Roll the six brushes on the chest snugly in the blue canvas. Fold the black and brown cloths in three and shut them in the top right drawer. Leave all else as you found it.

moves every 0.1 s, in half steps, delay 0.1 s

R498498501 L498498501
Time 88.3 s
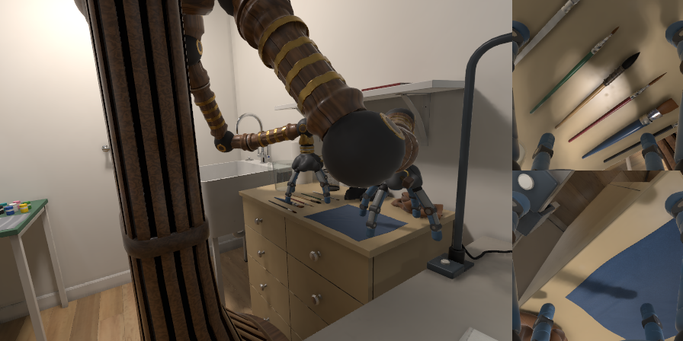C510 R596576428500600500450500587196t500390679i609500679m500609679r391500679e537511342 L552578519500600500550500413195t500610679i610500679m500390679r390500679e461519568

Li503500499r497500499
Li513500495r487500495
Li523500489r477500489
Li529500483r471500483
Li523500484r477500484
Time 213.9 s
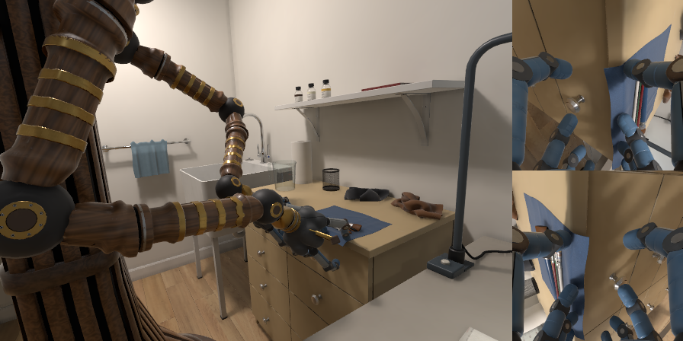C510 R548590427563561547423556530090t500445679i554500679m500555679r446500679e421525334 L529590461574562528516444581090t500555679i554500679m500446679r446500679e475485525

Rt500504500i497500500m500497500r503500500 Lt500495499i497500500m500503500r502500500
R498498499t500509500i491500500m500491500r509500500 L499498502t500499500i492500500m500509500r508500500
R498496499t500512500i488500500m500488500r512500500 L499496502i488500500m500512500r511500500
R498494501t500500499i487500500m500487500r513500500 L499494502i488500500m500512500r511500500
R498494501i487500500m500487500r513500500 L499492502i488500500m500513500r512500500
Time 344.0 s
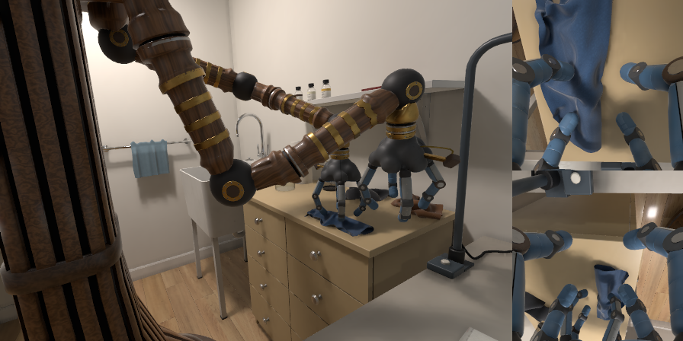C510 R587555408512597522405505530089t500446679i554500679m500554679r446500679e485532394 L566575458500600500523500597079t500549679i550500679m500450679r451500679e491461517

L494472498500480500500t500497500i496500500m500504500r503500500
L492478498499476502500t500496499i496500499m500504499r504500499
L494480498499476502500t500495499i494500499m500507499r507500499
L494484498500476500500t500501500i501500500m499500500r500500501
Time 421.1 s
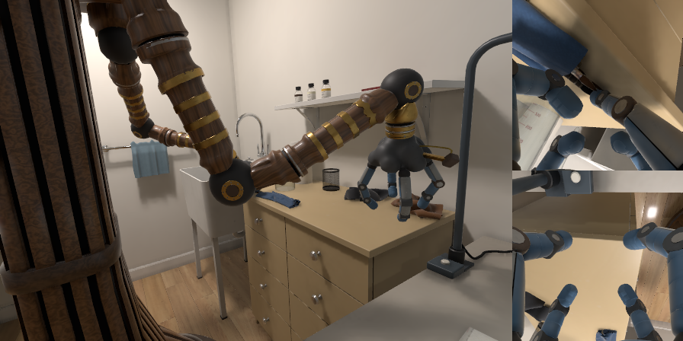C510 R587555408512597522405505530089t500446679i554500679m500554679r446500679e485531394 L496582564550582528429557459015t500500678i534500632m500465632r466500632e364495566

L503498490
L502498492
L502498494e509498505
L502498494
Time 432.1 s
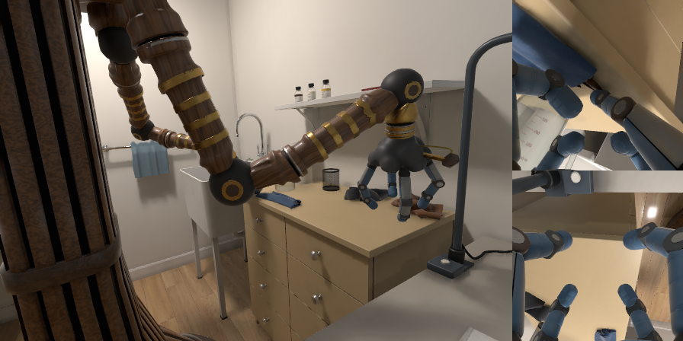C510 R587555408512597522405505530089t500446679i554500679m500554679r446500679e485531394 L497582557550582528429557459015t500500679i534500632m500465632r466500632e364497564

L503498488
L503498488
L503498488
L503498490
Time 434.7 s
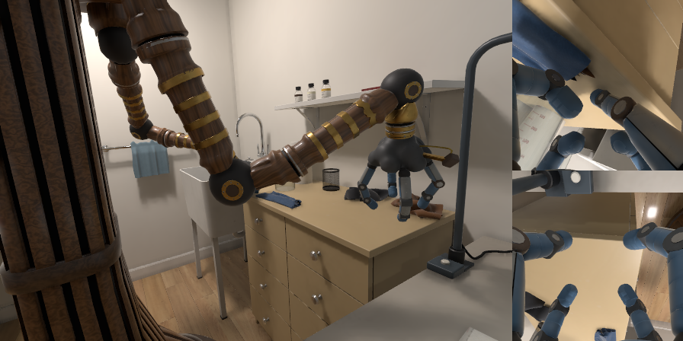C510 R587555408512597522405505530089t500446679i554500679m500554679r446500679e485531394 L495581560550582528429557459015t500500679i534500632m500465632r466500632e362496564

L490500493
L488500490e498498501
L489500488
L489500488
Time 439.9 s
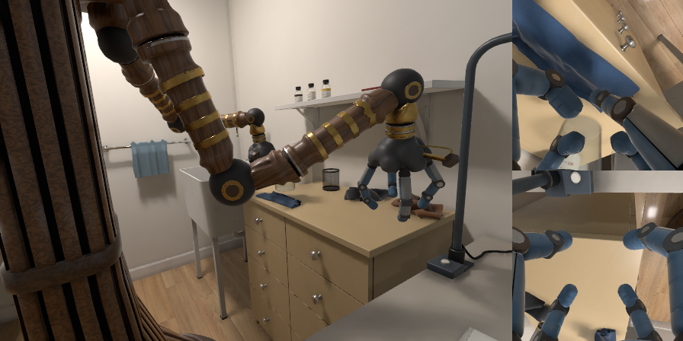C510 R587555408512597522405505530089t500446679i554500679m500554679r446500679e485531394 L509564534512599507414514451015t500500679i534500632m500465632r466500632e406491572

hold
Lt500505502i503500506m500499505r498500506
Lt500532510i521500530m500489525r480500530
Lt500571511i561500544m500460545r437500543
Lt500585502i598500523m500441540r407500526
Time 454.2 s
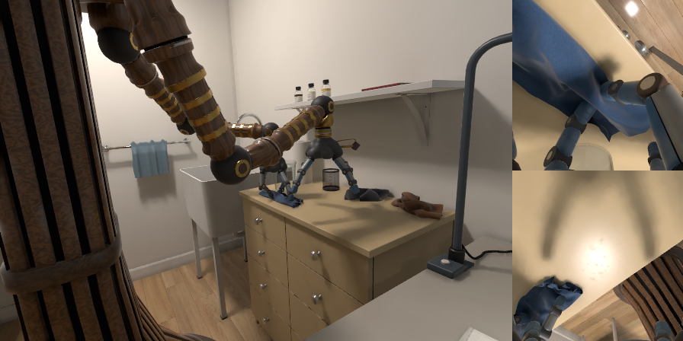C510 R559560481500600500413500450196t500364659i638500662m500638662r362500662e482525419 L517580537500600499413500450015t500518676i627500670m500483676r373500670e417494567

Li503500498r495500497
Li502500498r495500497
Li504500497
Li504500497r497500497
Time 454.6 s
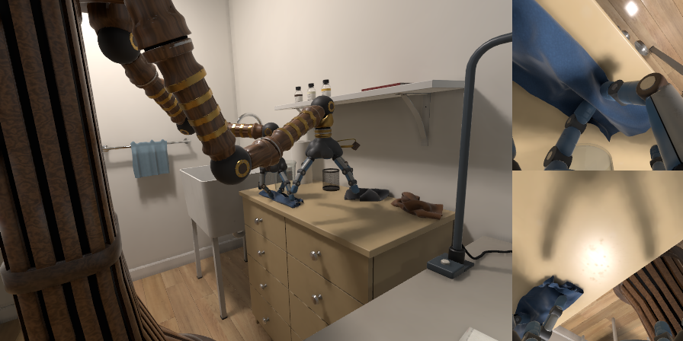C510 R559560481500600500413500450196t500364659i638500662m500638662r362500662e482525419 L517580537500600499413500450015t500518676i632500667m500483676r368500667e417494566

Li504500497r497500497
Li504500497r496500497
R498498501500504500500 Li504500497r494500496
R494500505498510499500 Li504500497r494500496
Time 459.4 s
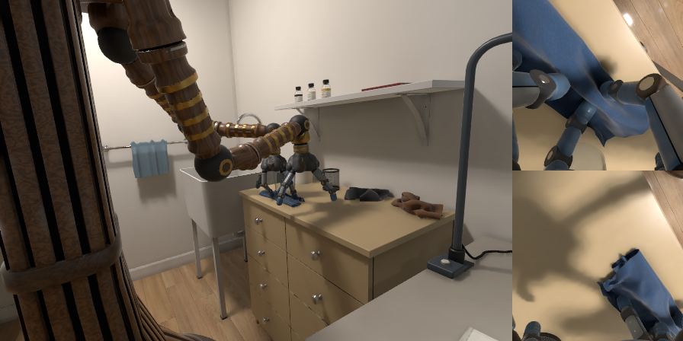C510 R545575501505600500440503580196t500364659i638500662m499639661r362500662e469524428 L517581540497600494418494443014t500518677i602471679m500484676r360500661e419494566

R505500512485518500500 Li505505499
R504500509485514500500m487503496 Li504505499
R502498507485510500500
R501496502485508500500m490503496
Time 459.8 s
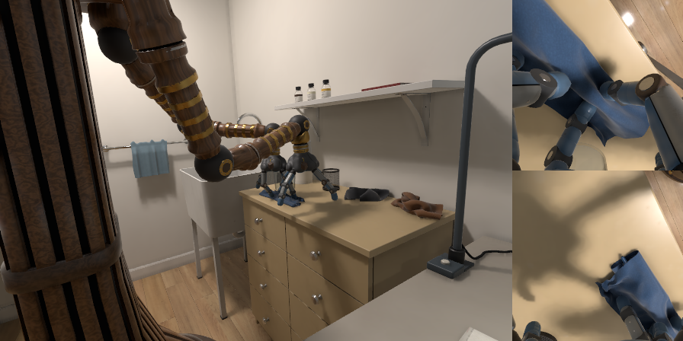C510 R545575500506600499435505576196t500364659i638500662m495637662r362500662e469524428 L517581539498600495417495445014t500517677i599471680m500484676r360500661e418494566

R500496500487504500500 Li506505499
R499494498487500500500m491505495
R495492494489498501500e503488524
R495488488492500500500m497506495
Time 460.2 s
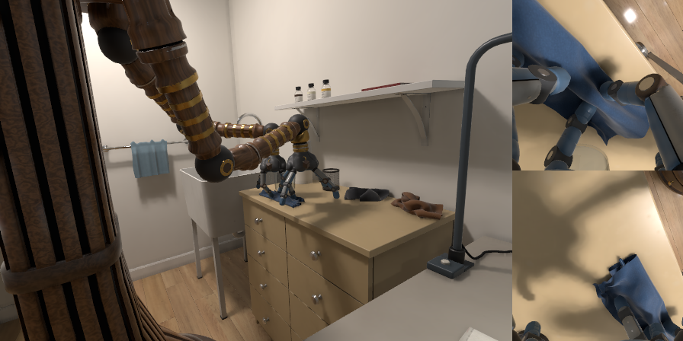C510 R545574499506600497430506571196t500364659i638500662m490637662r362500662e469524427 L517581538499600496415498447014t500518677i601473680m500484676r360500661e417494566

R495484482m501506495 Li505505499
R498478470496504501500m503506496 Li505505499
R503474461m503506495 Li505505499
R508476459m503506496 Li505505499
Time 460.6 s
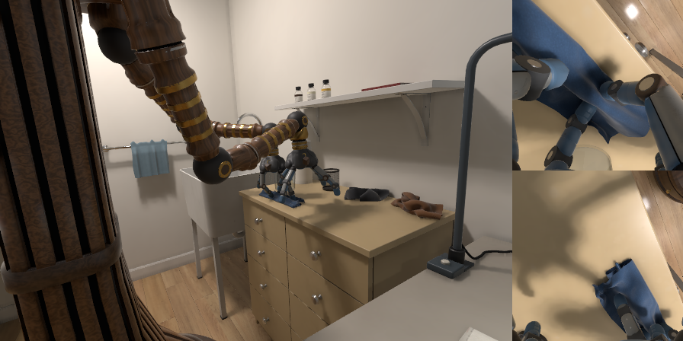C510 R545570493506600495430508571196t500364659i638500662m492639661r362500662e468526425 L516581537500600499414499450013t500517677i607478679m500484676r360500661e417494566

R511480462m507501499 Li505505499
R515482463m507500500 Li505505499
R516482465 Li504505499
R518484466m502500500 Li503505499
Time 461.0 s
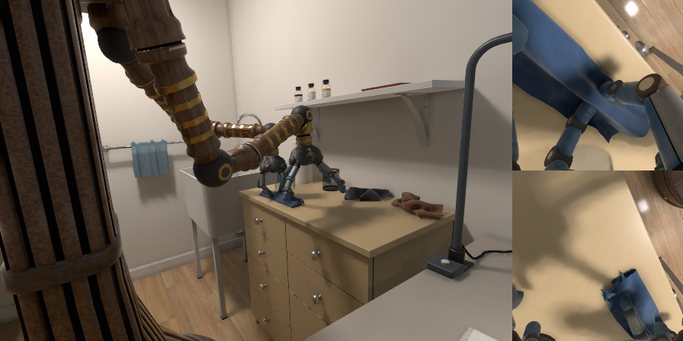C510 R548566485506600494431508572196t500364659i638500662m499638662r362500662e470527422 L517581537500600499413500450013t500517677i613485678m500484676r360500661e417494566

R518486466 Li502505499
R515486469 Li502504499
R512488474 Li503504498
R511492478 Li504504498
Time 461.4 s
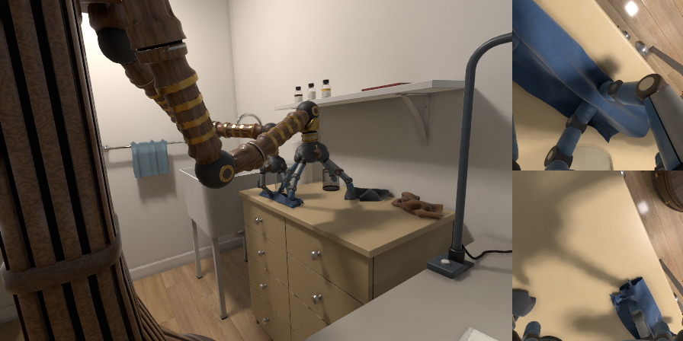C510 R552563479506600494431508572196t500364659i638500662m500638662r362500662e471527421 L516581537500600499413500450013t500517677i616491676m500484676r360500661e417494566

R507494483 Li505504498
R503496488 Li506504497
R502498492 Li505504497
Li504504498
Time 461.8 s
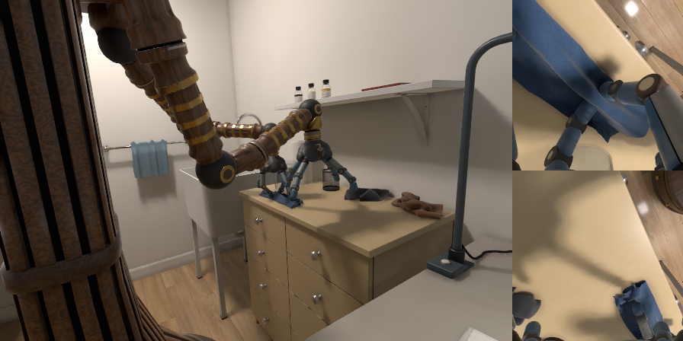C510 R553562477506600494431508572196t500364659i638500662m500638662r362500662e472528420 L516581537500600499413500450013t500517677i622496673m500484676r360500661e417494566

Li505504497
Li505503497
Li504502497
Li505501497
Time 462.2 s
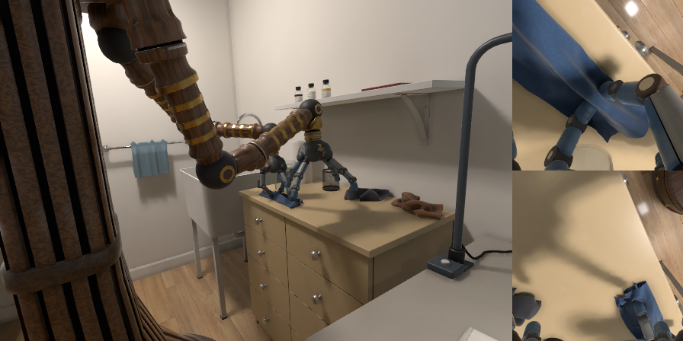C510 R553562477506600494431508572196t500364659i638500662m500638662r362500662e472528420 L516581537500600499413500450013t500517677i627499670m500485676r360500661e417494566

R501500496 Li505501497
Li505500497
Li504500497
Li503500497
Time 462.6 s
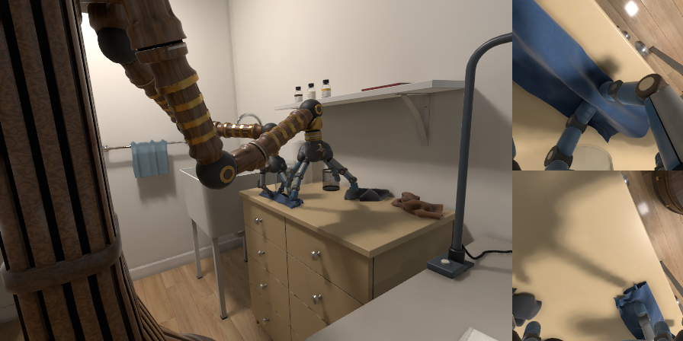C510 R553563477506600494431508572196t500364659i638500662m500638662r362500662e472528420 L516581537500600499413500450013t500517677i632500667m500485676r360500661e417494566

Li503500497
Lt500506502i509500494m500493503r497500498
R503498497 Lt500507503i513500492m500492503r494500497
R509498498 Lt500508503i510500494
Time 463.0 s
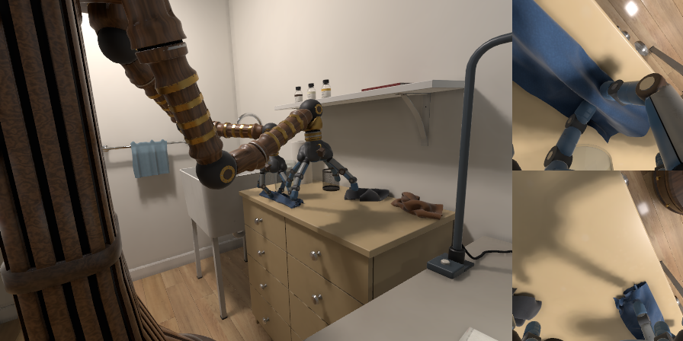C510 R553562477506600494431508572196t500364659i638500662m500638662r362500662e472527420 L517581537500600499413500450020t500520677i642500660m500480678r356500659e417494566

R515498498 Lt500507503
R519498499 L499502498
R522500502500502500500
R524500503e514486525
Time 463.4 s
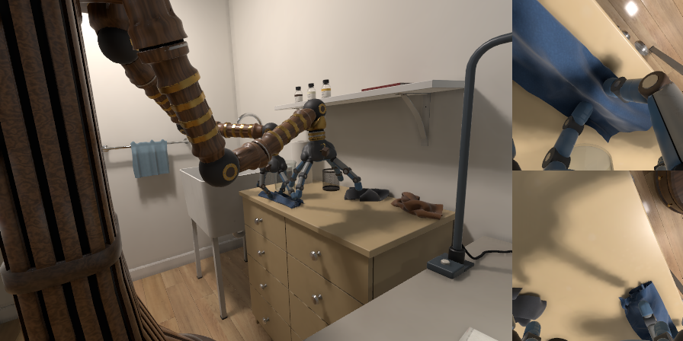C510 R558563477505600494431508572196t500364659i638500662m500638662r362500662e474526422 L517581537500600499413500450027t500523679i646500658m500477679r354500657e418494566

R528500504 Lt500504502
R527498506500500500500
R527500506
R527500508498502499500
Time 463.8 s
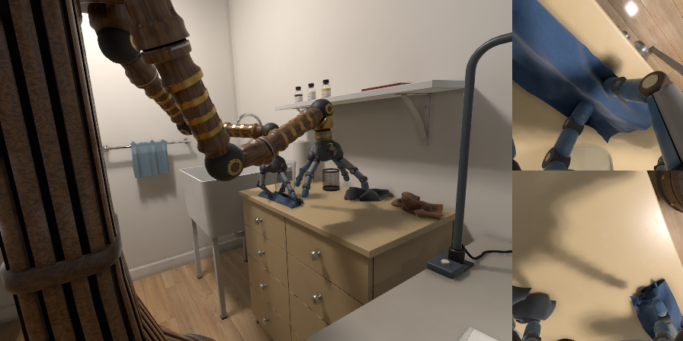C510 R564563479505600493431508572196t500364659i638500662m500638662r362500662e478523427 L517581537500600499413500450027t500524679i646500658m500477679r354500658e418494566

R523502507
R519500508 L499504498
R512502510500500500500
R507502510
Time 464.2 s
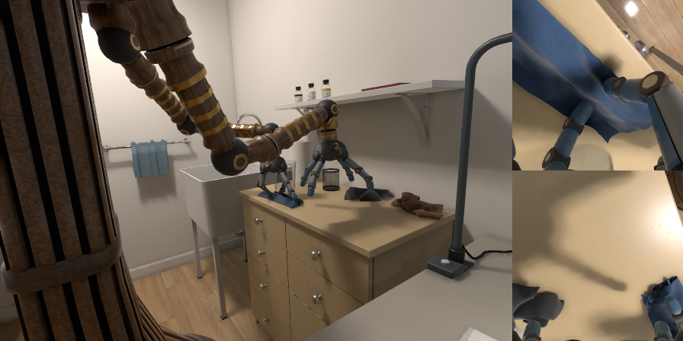C510 R568564481504600492432509573196t500364659i638500662m500638662r362500662e481520430 L517581537500600499413500450027t500524679i646500658m500477679r354500658e418494566

R502506515
R496508522
R490510528
R487510531
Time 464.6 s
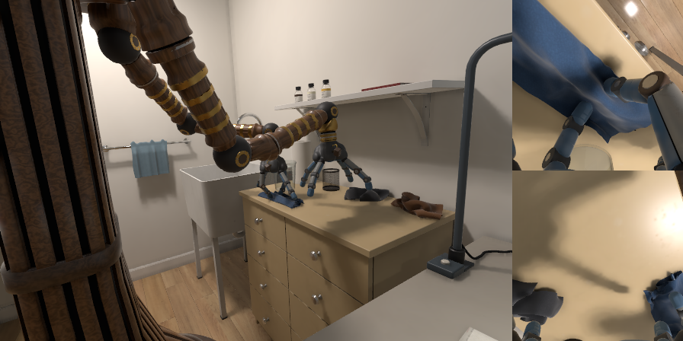C510 R567566486504600492432509573196t500364659i638500662m500638662r362500662e482519432 L517581537500600499413500450027t500524679i646500658m500477679r354500658e418494566

R484512533 Lt500503502
R484512535
R484512533
R484512527
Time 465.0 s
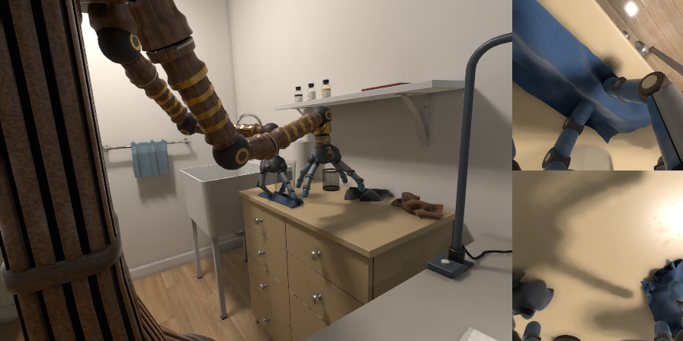C510 R564569495504600492432509573196t500364659i638500662m500638662r362500662e481517435 L517581537500600499413500450027t500523679i646500658m500477679r354500658e418494566

R483512524
R482512526
R481510528e493490517
R480512525e493490517
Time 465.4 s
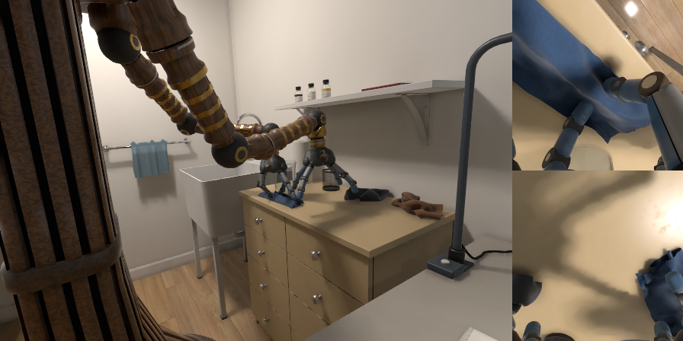C510 R560572501504600492432509573196t500364659i638500662m500638662r362500662e480516438 L517581537500600499413500450027t500523679i646500658m500477679r354500658e418494566

R481512523
R482514520
R483514516
R486514511
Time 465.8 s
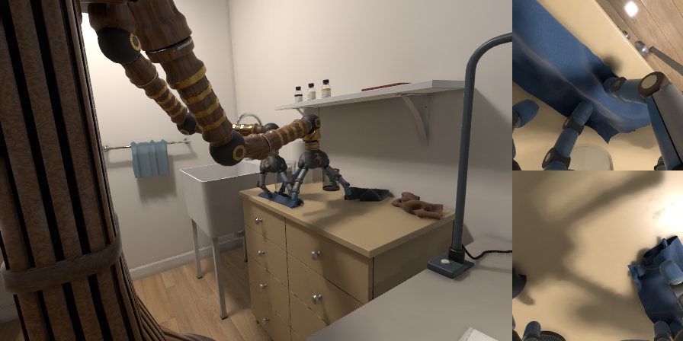C510 R556575505504600492432509573196t500364659i638500662m500638662r362500662e478515439 L517581537500600499413500450027t500523679i646500658m500477679r354500658e418494566

R490516507
R491516504
R493514502 Lt500503501
R494514500
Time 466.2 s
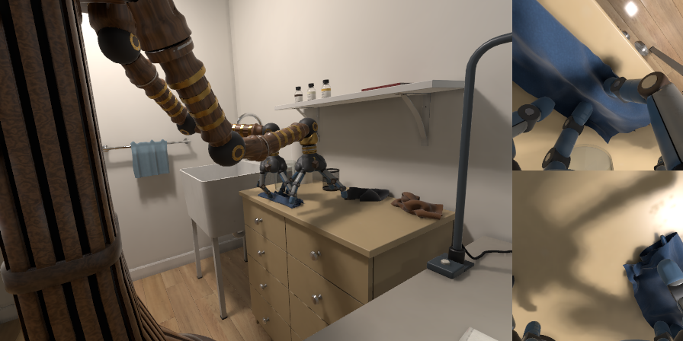C510 R555579507504600492432509573196t500364659i638500662m500638662r362500662e477516439 L517581537500600499413500450027t500524679i646500658m500477679r354500658e418494566

R494512498
R494510498
hold
hold
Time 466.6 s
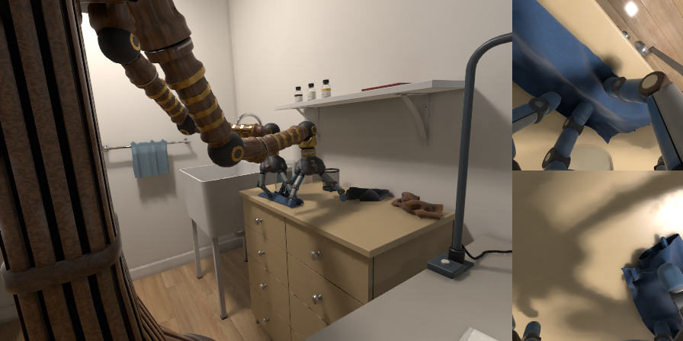C510 R554581507504600492432509573196t500364659i638500662m500638662r362500662e477516439 L517581537500600499413500450027t500524679i646500658m500477679r354500658e418494566

Lt500502501
hold
hold
hold
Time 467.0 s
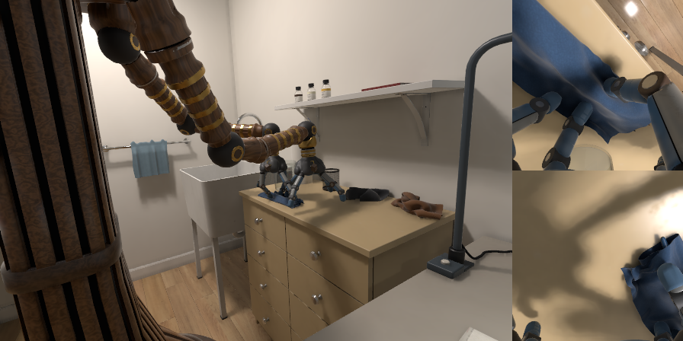C510 R554581507504600492432509573196t500364659i638500662m500638662r362500662e477516439 L517581537500600499413500450027t500524679i646500658m500477679r354500658e418494566

hold
R499500498 L499500498
R499502498
R499504498 L499498498
R501504498
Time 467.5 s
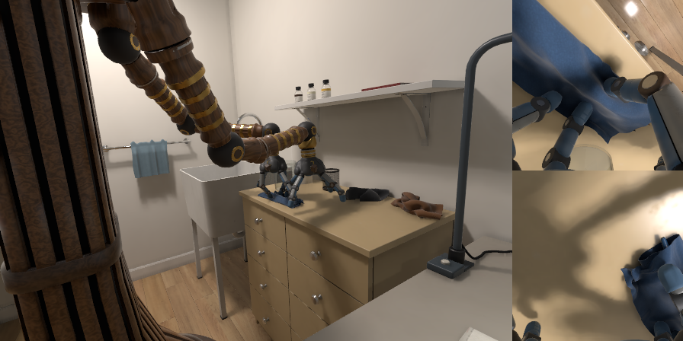C510 R554582507504600492432509573196t500364659i638500662m500638662r362500662e477516438 L516581537500600499413500450028t500524679i646500658m500477679r354500658e418494566

R501504498 L499496498t500501501
R499502498
R499502498
R499502498
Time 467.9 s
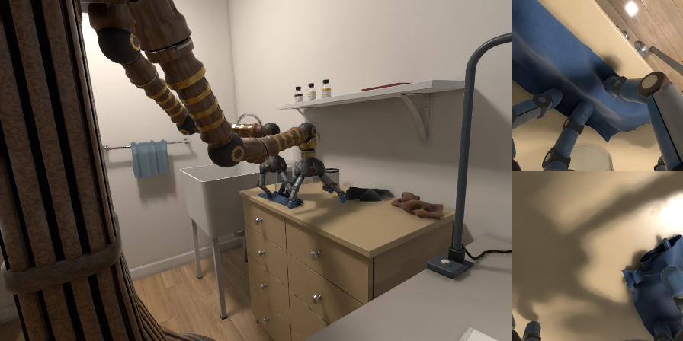C510 R554583507504600492432509573196t500364659i638500662m500638662r362500662e477516438 L516580537500600499413500450028t500525680i646500658m500477679r354500658e417494566

R501500498 Lt500500499
R502500499 Lt500499499
R504500499
R504498501
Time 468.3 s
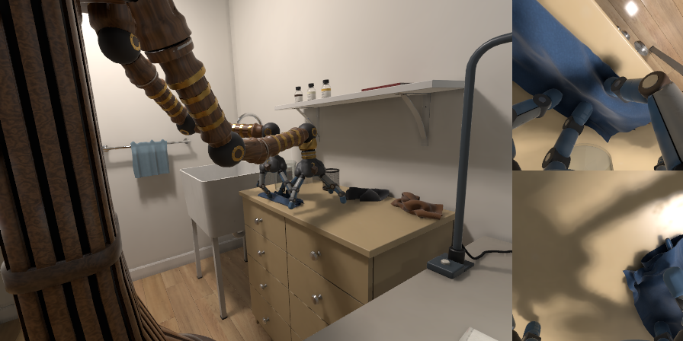C510 R554583508504600492432509573196t500364659i638500662m500638662r362500662e478516439 L516580537500600499413500450027t500524679i646500658m500477679r354500658e417494566

R506498502
R508498500
R506498500
R506500502
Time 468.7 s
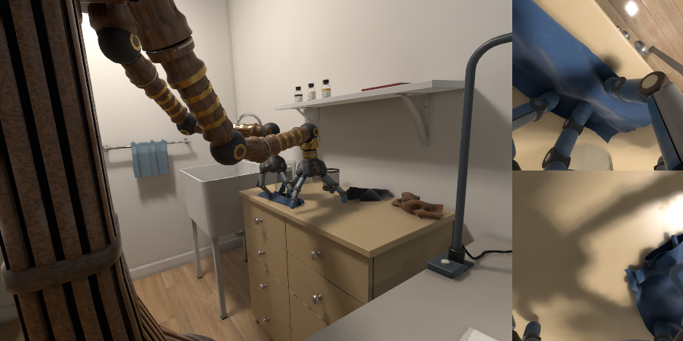C510 R556583509504600492432509573196t500364659i638500662m500638662r362500662e479515440 L516580537500600499413500450027t500524679i646500658m500477679r354500658e417494566

R508500502
R508498502
R506498502
R506498502
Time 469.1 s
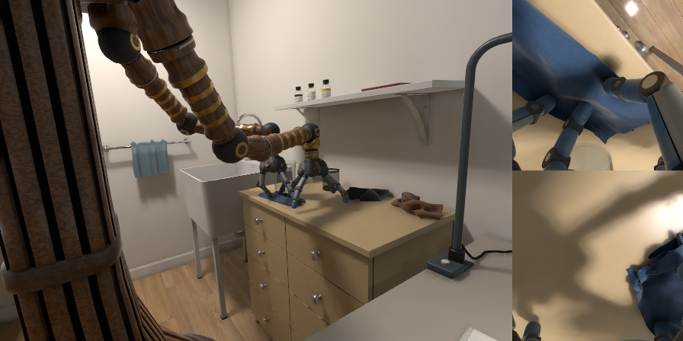C510 R558583510504600492432509573196t500364659i638500662m500638661r362500662e480513441 L516580537500600499413500450027t500524679i646500658m500477679r354500658e417494566

R506498502
R506498502
R504498499
R502498499
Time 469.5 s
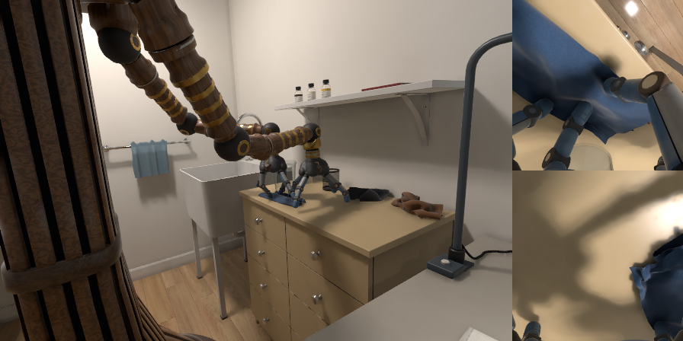C510 R559583510504600492432509573196t500364659i638500662m500638661r362500662e482512442 L516580537500600499413500450027t500524679i646500658m500477679r354500658e417494566

hold
hold
hold
L499494498t500506500m500494500
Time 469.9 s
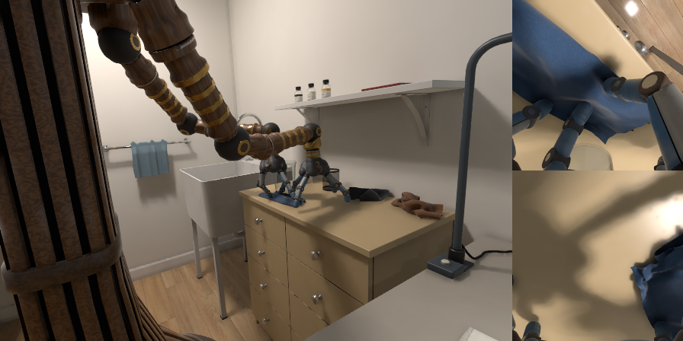C510 R559583511504600492432509573196t500364659i638500662m500638661r362500662e482512442 L516580537500600499413500450028t500524679i646500658m500477679r354500658e417494566

L499492498t500510500m500490500
L499490498
L497486497
L497484497t500502500
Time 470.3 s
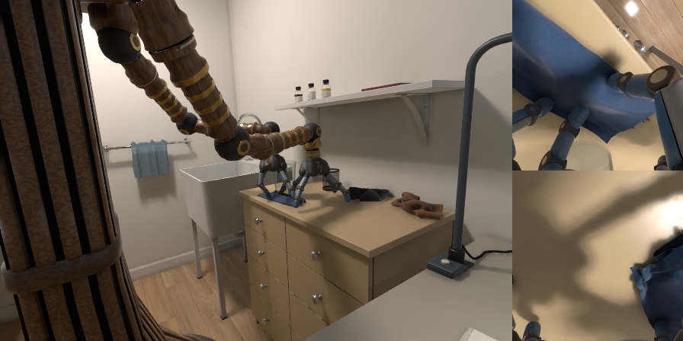C510 R559583511504600492432509573196t500364659i638500662m500638661r362500662e482512442 L516578537500600499413500450046t500533679i646500658m500468679r354500658e417493567

L497486497
L497488495m500499500
L497486495e509490505
Rm501500500 L499488498
